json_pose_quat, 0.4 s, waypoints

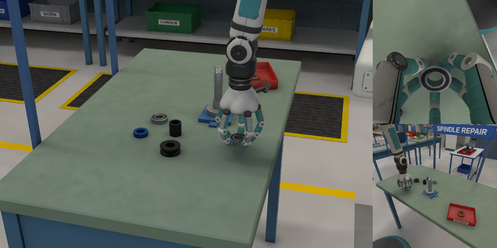R 451 41 43, 0 0 -100, -14 99 0, 45, tips 0 -30 146, 29 -10 146, 18 25 146, -18 25 146, -29 -10 146. Base. Camera 91 1225 724, 35 -81 -46, -92 -39 -2
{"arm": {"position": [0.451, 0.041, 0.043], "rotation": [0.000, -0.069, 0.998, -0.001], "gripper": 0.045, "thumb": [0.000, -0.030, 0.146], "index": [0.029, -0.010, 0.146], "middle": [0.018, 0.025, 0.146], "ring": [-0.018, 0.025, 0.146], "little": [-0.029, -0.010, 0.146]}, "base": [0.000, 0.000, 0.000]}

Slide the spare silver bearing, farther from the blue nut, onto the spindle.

{"arm": {"position": [0.468, 0.026, 0.133], "rotation": [0.002, -0.069, 0.998, 0.000], "gripper": 0.030, "thumb": [0.000, -0.008, 0.134], "index": [0.000, 0.000, 0.129], "middle": [0.001, 0.000, 0.129], "ring": [0.000, -0.001, 0.128], "little": [-0.001, 0.000, 0.130]}, "base": [-0.001, 0.001, 0.000]}
